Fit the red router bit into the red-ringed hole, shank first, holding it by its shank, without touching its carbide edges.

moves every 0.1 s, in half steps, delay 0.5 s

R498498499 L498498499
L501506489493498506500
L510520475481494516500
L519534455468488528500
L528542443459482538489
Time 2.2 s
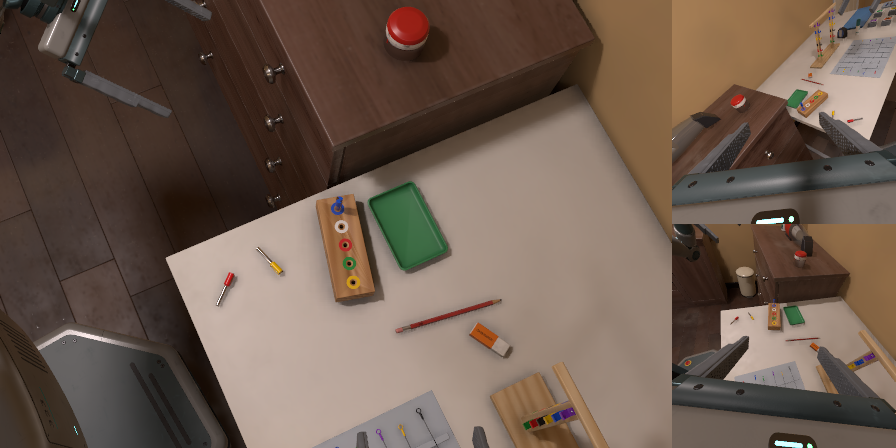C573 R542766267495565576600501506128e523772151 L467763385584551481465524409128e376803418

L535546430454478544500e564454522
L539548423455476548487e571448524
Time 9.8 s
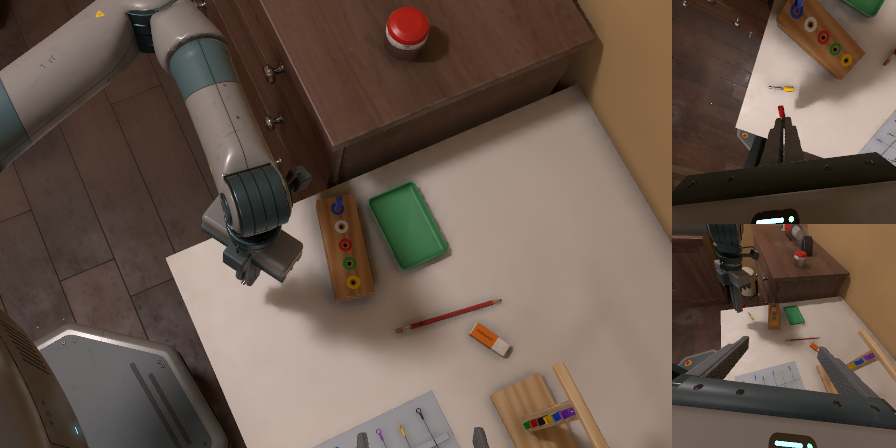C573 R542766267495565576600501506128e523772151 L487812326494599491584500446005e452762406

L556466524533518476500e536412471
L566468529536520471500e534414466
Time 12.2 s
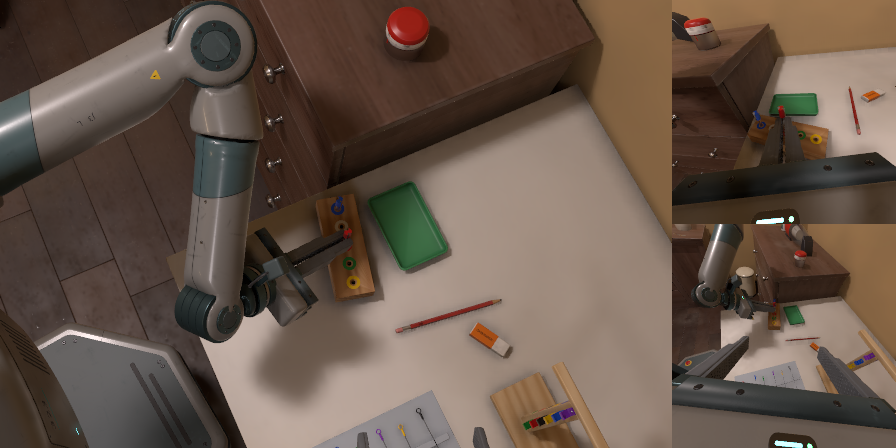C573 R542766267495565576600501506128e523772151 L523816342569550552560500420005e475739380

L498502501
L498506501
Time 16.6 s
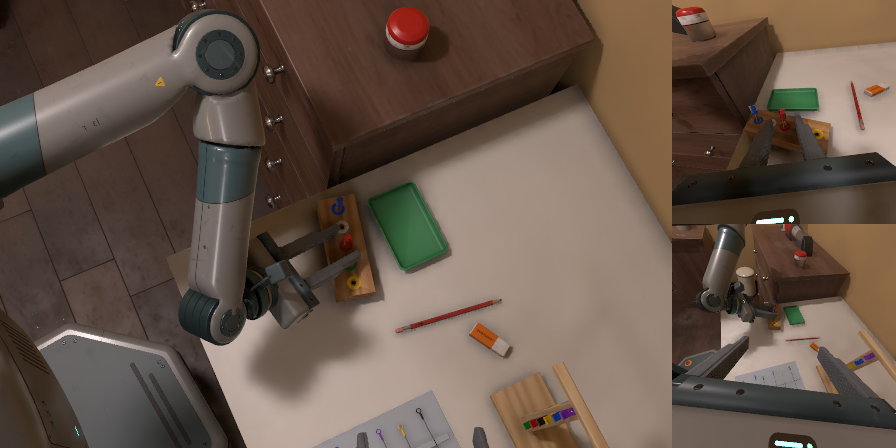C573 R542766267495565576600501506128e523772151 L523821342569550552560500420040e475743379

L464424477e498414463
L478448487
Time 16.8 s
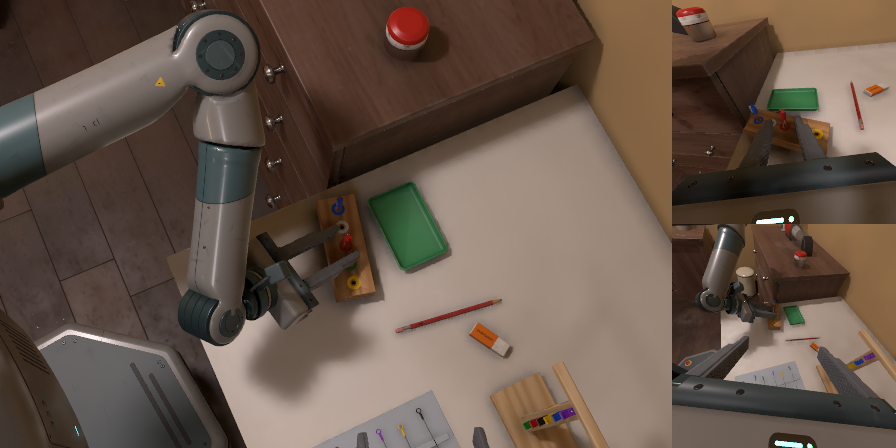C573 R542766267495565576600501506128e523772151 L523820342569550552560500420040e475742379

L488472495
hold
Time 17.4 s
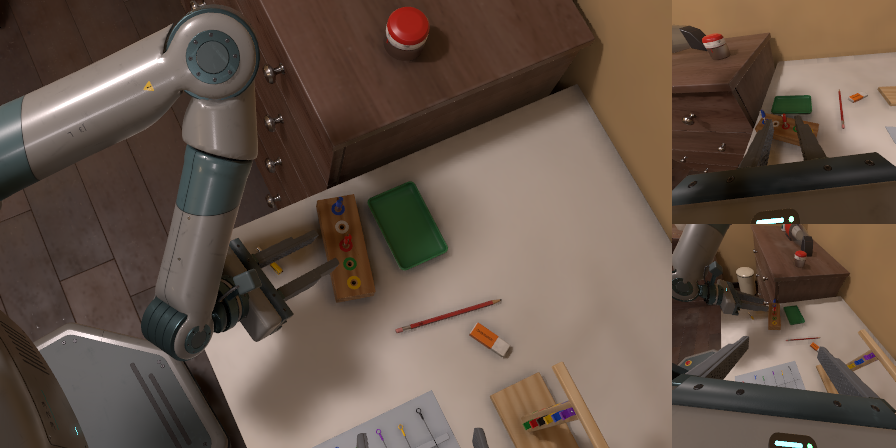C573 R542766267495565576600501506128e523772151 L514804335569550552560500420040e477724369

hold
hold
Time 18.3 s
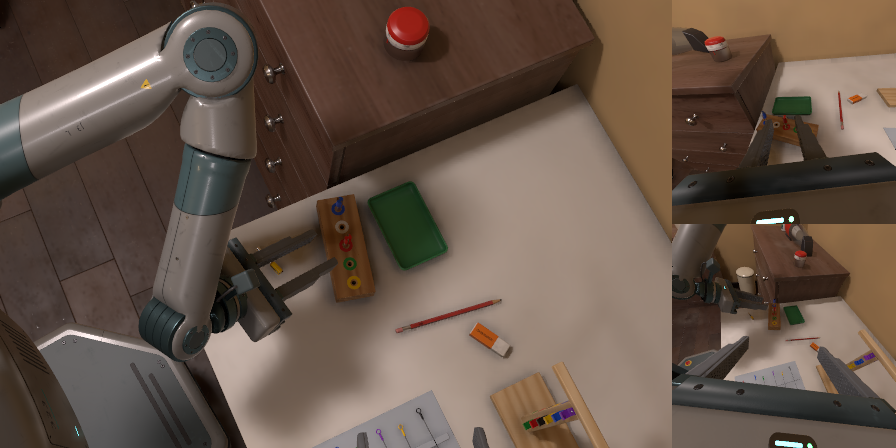C573 R542766267495565576600501506128e524772151 L514803335569550552560500420040e477723369

done
